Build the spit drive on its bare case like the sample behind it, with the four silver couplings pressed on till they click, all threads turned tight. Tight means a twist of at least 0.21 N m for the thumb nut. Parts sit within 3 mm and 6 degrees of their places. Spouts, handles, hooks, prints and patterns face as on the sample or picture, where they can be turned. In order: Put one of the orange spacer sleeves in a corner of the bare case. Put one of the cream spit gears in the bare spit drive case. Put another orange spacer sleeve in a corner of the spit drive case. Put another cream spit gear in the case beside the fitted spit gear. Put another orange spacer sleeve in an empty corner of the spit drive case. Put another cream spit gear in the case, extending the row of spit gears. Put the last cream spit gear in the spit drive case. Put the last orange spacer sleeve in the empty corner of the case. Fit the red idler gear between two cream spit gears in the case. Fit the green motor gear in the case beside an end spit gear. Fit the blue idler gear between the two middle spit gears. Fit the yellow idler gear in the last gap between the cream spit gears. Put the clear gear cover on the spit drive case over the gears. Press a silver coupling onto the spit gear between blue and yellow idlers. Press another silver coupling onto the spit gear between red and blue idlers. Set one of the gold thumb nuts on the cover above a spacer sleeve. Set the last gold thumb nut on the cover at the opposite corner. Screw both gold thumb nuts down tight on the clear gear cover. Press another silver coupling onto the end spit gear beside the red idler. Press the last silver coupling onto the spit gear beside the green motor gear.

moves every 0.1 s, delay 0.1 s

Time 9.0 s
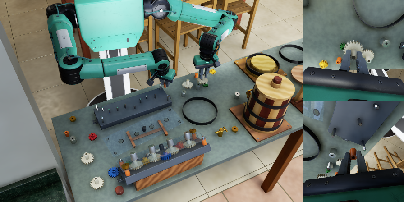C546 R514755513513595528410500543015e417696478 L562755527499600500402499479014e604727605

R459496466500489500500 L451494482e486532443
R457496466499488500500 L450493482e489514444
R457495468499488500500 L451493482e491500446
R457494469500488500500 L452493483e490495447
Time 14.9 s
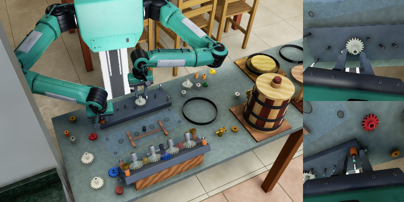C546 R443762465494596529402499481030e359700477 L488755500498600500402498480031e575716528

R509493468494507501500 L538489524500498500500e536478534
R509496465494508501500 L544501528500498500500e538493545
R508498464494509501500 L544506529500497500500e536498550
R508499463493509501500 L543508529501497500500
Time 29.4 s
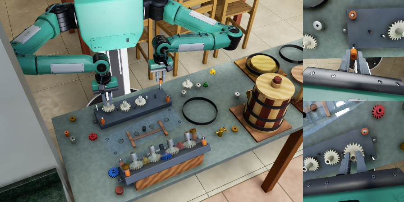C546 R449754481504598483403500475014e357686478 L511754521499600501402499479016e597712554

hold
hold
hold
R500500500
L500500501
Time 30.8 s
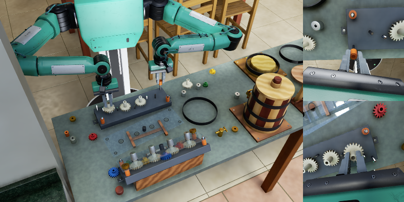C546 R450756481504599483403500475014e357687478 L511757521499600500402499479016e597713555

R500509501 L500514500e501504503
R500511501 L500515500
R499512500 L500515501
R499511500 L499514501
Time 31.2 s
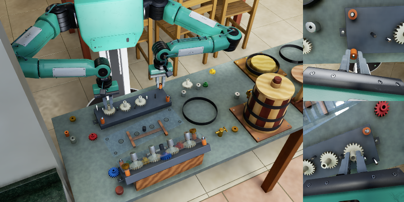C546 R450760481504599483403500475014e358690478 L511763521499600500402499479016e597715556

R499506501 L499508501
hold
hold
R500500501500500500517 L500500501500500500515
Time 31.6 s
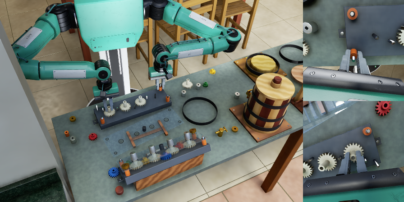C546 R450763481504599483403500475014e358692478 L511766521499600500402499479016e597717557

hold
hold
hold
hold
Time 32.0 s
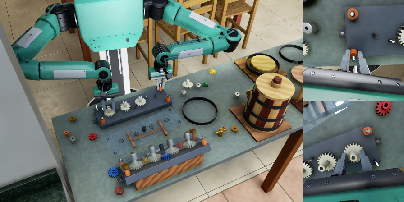C546 R450763481504599483403500475031e358692478 L511766521499600500402499479022e597717557

hold
L499499501
hold
R499496501e499495500 L499496501
R499489501 L499490501
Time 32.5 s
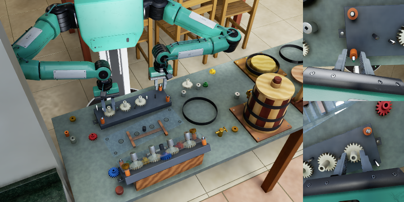C546 R450762482504599483403500475031e358691478 L511766521499600500402499479031e597717557

R499481500 L499483501
R498475500500502500500 L499476501
R491476496501505500500 L503473502
R479482489502509499500 L510472505500499500500
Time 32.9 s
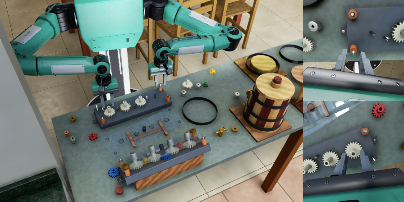C546 R448753481503599484402500478031e356686479 L512756521499600500402499479031e598712556

R471491484502513499500 L518479509
R468500483502515500500 L525490512500498500500
R468506483503515500500 L531500514
R468509482503516499500e473505513 L533506514501498500500
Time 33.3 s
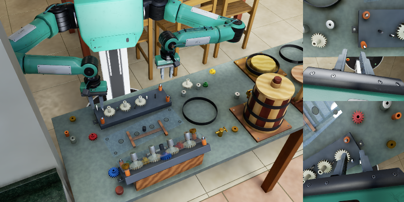C546 R436752474501599487400501497031e346686483 L521751525499600499403498477031e602708565

R468510482503518499500 L531509514
R468510482503518500500 L530509514500498500500
R469511483503518500500 L530510513
R469511483503518499500 L530511513500498499500
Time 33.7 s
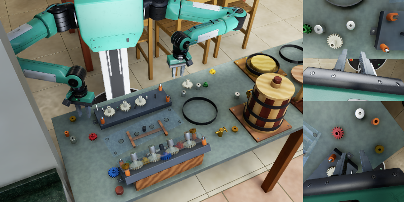C546 R422757466499600491403502524031e334689489 L535755531498600500403498474031e608705587

R469510483503518499500 L527511512500498499500
R469511483503518499500 L522511510500498500500
R472512484502516500500 L516511507500498500500
R476512487502515500500e491503507 L509510505
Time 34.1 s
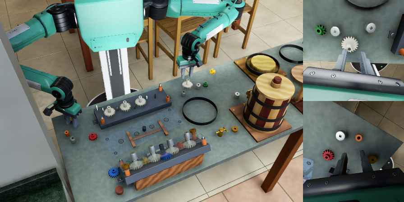C546 R407763458499600497415501552031e324693495 L547761535499600500404499471031e609700605

R483512491502514499500 L504507502500499499500
R490511495502512499500 L502503501
R495508499502509500500 L500500501
hold
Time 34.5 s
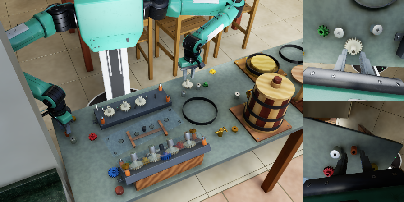C546 R402768455500600501426499567031e323694497 L548763536500600500405500470031e609700607

hold
hold
hold
R500505501 L499507500
R500511501 L500514500
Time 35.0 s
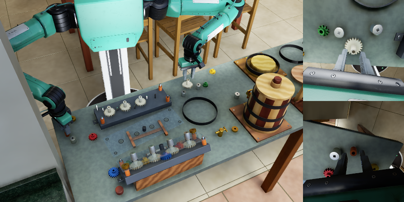C546 R402768455499600501426499567031e323694497 L548763536500600500405500470031e609700607

R500513501 L500516500
R500511501 L499514501
R500506501 L499508502
hold
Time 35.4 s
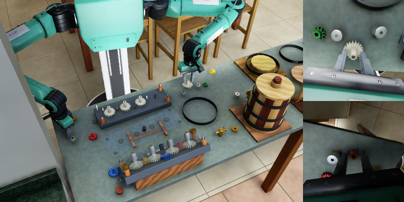C546 R403773455499600501426499567031e323697496 L548771536500600500405500470031e609702606

hold
R499499501499500500469 L499499500500500500469
hold
hold
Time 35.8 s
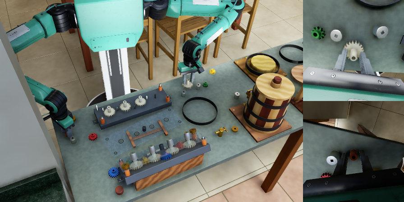C546 R403773455499600500426499567025e323697496 L548771536500600500405500470025e609702605

hold
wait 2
L500498501
R500494501 L500492501
R501488502500502499500 L499483501
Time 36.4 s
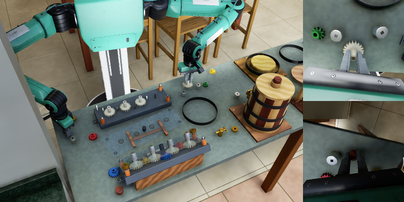C546 R403773455499600500426500567016e323697497 L548769536500600500405500470014e609701606

R505484506500506499500 L497474500
R510483511500510500500 L494469497500501500500
R515484517500513500500 L485472491
R519485521501515500500e509492493 L475477484500502500500e500507459
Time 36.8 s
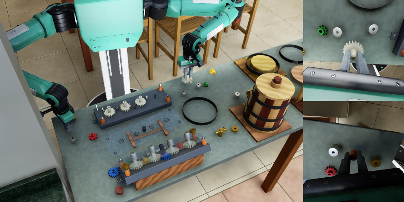C546 R406766458500600500434500575016e323695496 L546759534500600500404500471014e609700605

R521486522501516500500 L469483479500503500500
R521487522500516500500 L467488478500503500500
R521488523500517500500 L466491478500502500500
R522487524500518500500 L466492478500502500500
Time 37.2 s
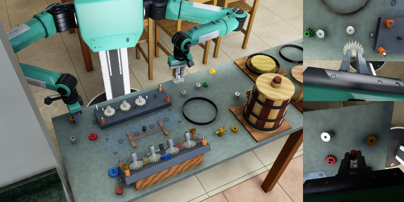C546 R417760469500600500458500591016e329692492 L531752524499600500403499475014e606706578

R522487524500518500500 L466493478500503500500e485506448
R522488524501518500500 L466493478499503500500
R521490524501517499500 L466494477499503500500
R520491523500516499500e519494490 L467497478499503500500
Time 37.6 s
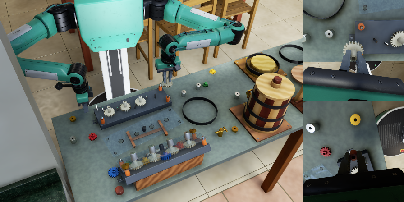C546 R426755478499600501481499598016e334690489 L517749515499600500402499479014e600708560

R518494520500516500500e519495490 L470503481500503500500
R515497517500515500500e515496492 L476508484
R510501512500513500500e512501494 L485511490499502501500
R506503507500511500500e508504496 L493511496499502501500
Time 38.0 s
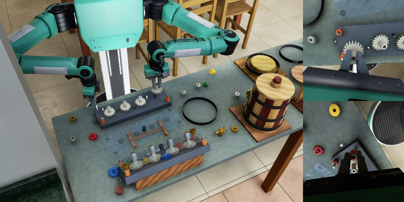C546 R433754485500600500504500600016e341688485 L505752506499600501402499482014e591711544

R503503504e504504498 L498507501
Re500501500
hold
R500499501500501500500
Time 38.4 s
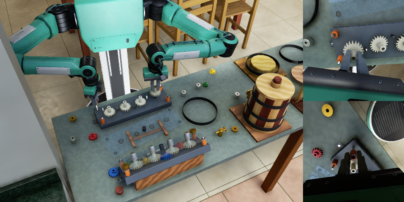C546 R434755487500600500512500599016e343689484 L504755506498600500401498484014e590713543

hold
hold
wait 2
R499501501 L500501501
R499503501500499500500 L500503501500501499500
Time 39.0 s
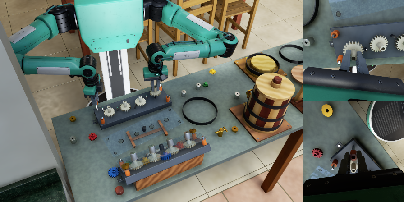C546 R434755487500600501513500599016e343689484 L504754506498600500401499484014e590713543

R500504501 L499503501
R500505501 L499503501
R500507501 L500505501
R500510501 L500507501
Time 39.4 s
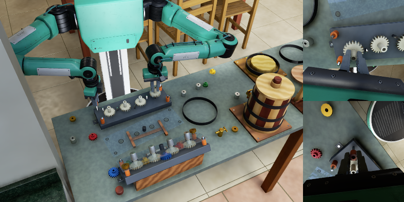C546 R434757487500600501512499599016e343690484 L504756506499600500401499484014e589714542

R499512501 L500509500
R499514501 L500511500
R500514501 L500512501
R500512501 L500511501
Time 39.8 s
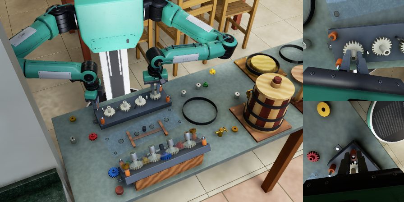C546 R434763487499600501512499599016e344693483 L504760506499600500401499484014e589716543

R499507501 L500506501
hold
hold
R500500500500500500514
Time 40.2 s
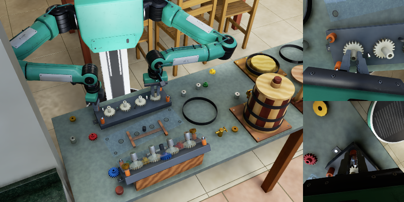C546 R434766487500600501512500599016e344695483 L504763506499600500401499484014e589718544

hold
hold
R499499501
R499497501
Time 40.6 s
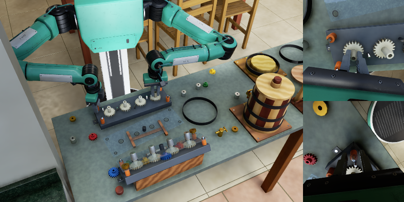C546 R434766487500600501512499599030e344695483 L504763506499600500401499484014e589718544

R500493501
R500488501
R500484501
R500483497500497500500
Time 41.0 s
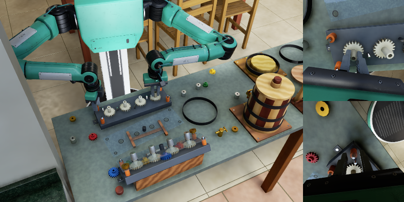C546 R434763487500600501512500599030e344694483 L504763506499600500401499484014e589718544

R499483489500492500500
R498488482500488500500
R499495477500486500500e500496500
R499501475500485500500e502499499
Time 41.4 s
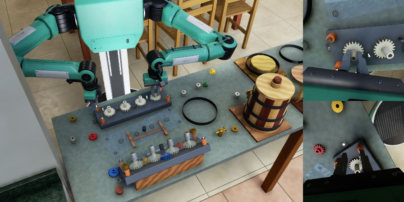C546 R434757479500600501495499600030e343690484 L504763506499600500401499484014e589718544

R499504474499484500500e501501499
R499506474499483500500
R498507474500482500500
R498507475500482500500
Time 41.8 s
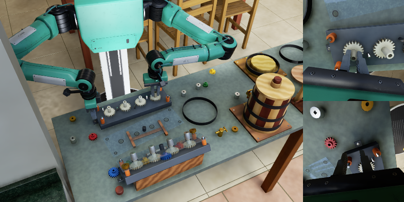C546 R433759469499600500473499596030e343691484 L504763506499600500401499484014e589718544

R499508476499482499500
R499509477499482499500
R498509478500483500500
R499509482500484500500
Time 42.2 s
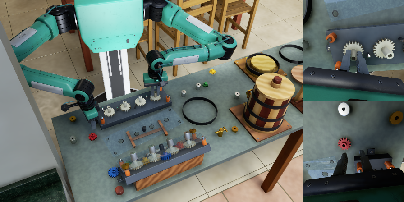C546 R433763457500600501447500585030e345693483 L504763506499600500401499484014e589718544

R500509487499485500500
R499508491499486500500
R499507495499487500500
R500504498500491500500
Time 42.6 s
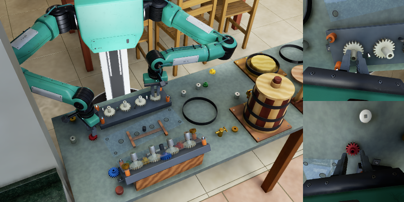C546 R432768451500600500428500569030e347696482 L504763506499600500401499484014e589718544

R500501500
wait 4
R500499501
R500499502
hold
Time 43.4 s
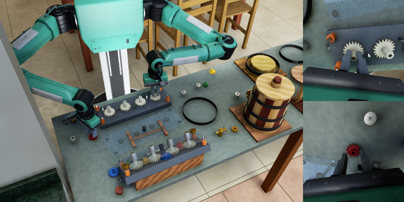C546 R432768451500600501426500567030e347696482 L504763506499600500401499484014e589718544

R500499501
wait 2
R500504501
R500509501
R500510501
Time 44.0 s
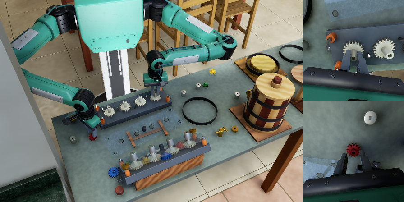C546 R432769451500600501426500567030e347697482 L504763506499600500401499484014e589718544

R500508500
R500504500499500500500
hold
hold
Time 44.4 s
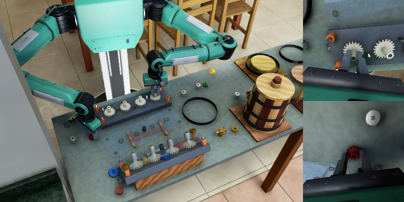C546 R433773451500600500426500567030e348699482 L504763506499600500401499484014e589718544

R499499501500500500469 L500500501500500500515
hold
hold
hold
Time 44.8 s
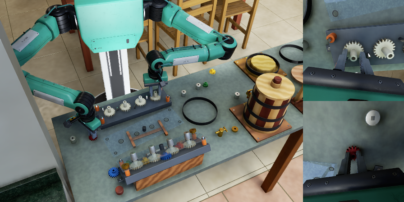C546 R432773451500600500426500567014e347699482 L504764506499600500401499484029e590718544

L499498501
L499492501
R500498501 L499484501
R500489501 L500476501
R500478501 L502470502500499500500
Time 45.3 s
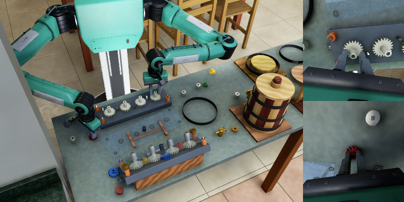C546 R432773451500600500426500567014e347699482 L504760506499600500401499484029e589716543

R500465502500499500500 L511471506500498500500
R503457505500498500500 L522478511500497500500
R514459513500495500500 L530490515500496500500
R525467523500492500500 L535500516500495500500
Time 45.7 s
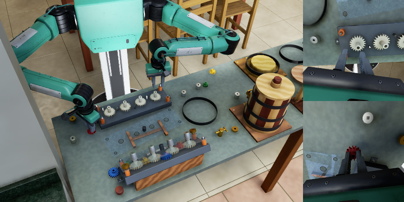C546 R433759452500600500425500566014e346693482 L509749508499600500402499482029e593711547

R532478530500490501500 L536507516500495500500
R536487532500489500500e530492490 L535509517500495500500
R537493534501489500500e533494490 L535509516500494500500
R536494535500488500500e534495491 L534509516500494500500
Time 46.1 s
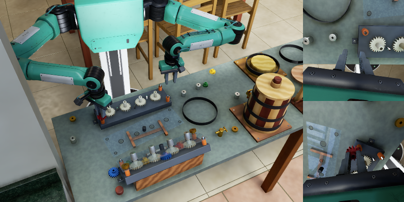C546 R449748465500600500415500553014e360687478 L527751516499600500404499473029e605708571

R536494535500487500500e536496492 L534510516500494500500
R537494534500487499500e537498493 L534510516500494500500
R537494534500487499500e540497495 L534509516500494500500
R536495534500487500500 L534509516500494499500
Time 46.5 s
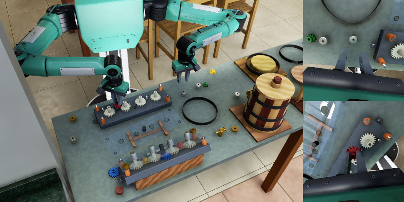C546 R463746478500600500407500537014e372685475 L541756522499600500406499465029e608706587

R536495535500487500500 L534509516500494499500
R536495534500488499500 L534509516500494500500
R535500533501488499500 L534510516500494500500
R533508532501488499500 L532510515500494500500
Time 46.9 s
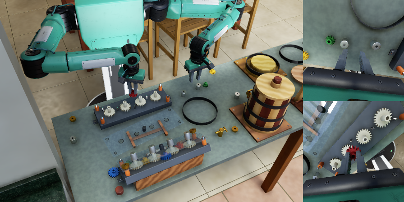C546 R482744495500600500401500516014e395684474 L559761529499600500410499456029e609700611

R527521526500489500500 L528511513500495500500
R518530518500490500500 L523512511500496499500
R509528510500491499500 L515512508500496499500
R502520503500492499500 L507509505500496500500
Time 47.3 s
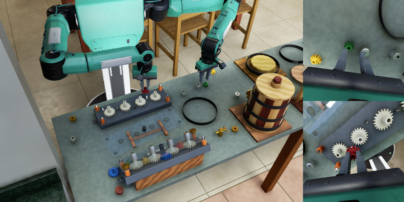C546 R493753504499600500400499501014e406689475 L571766534499600500413499450029e608696619

R499510501 L502504502
hold
hold
hold
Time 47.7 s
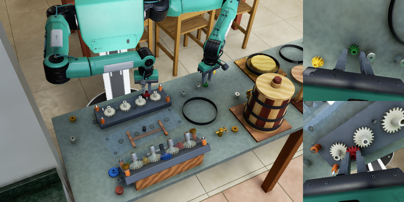C546 R494759505500600500400500494014e407692475 L573769535499600500415499447029e607695621

hold
hold
R498499500 L498499500
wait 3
R499501501499499500500 L498501501e501495496
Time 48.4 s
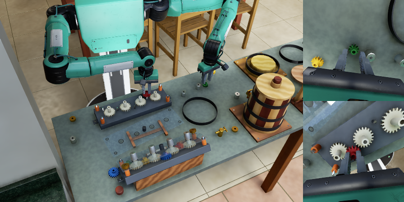C546 R494758505500600500400500494014e407692475 L573769535499600500415499447029e607695620

R499502500 L498504500
R499503500 L499507500
R498505501 L499508500
R499506501 L498506500
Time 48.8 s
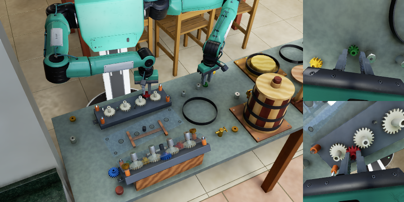C546 R494760505500600500400500493014e407692475 L572771535499600500415499447029e608694619

R499508501 L498504501
R499510501
R499510500
R499506500
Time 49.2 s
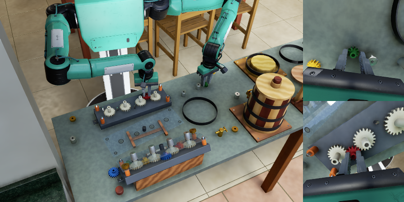C546 R494764505500600500400500493014e408695475 L572773535499600500415499447029e608695619

R499502501
hold
hold
R498499501500499500515 L500499501500499499470
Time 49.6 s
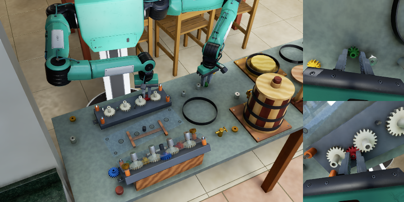C546 R494765505500600500400500493014e408695475 L572773535499600500415499447029e608695619

hold
L499499500500500500500
hold
R499495500
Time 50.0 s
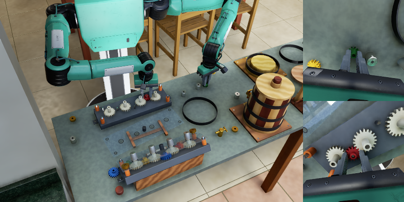C546 R493765505500600500400500492029e408695475 L572773535500600500416500446014e608695619

R499486500
R499474500500501499500 L498493501
R497463498500503499500 L498483501
R490463491501505500500 L496471500
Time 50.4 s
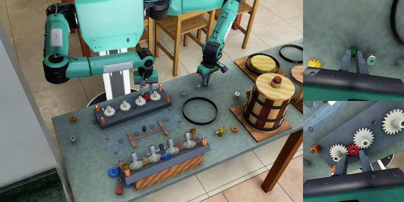C546 R493757504501600500400501493029e407692475 L572771535500600500416500446014e608695619

R480470479501507500500 L491460498500499500500
R473480469501509499500 L480462493500498500500
R470488465501510499500 L464473487500497500500
R470493464501511499500 L454484483501497500500
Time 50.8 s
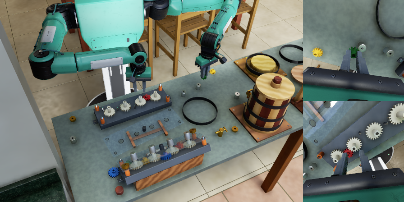C546 R483745492502600501400502507029e391685474 L563755532500600500417500444014e609696614

R470495464501512499500 L452492482501496500500
R470496464502513499500 L451496483500496500500e500518444
R469495465502513499500 L451496483499496500500
R469495464501514499500 L450496482500495500500
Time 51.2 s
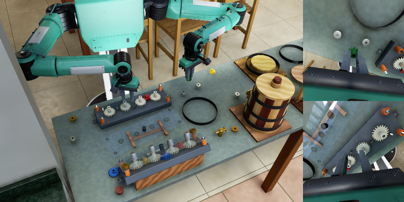C546 R470744476504600504404503527029e375686474 L542753524500600500421500439014e608705589

R471495463501514499500e474499504 L450496482500495500500
R473495462501514499500e479498504 L451497482500495500500
R474495461501515499500e481500504 L451497482500495500500
R476494460502515499500e487500503 L451496482499495500500
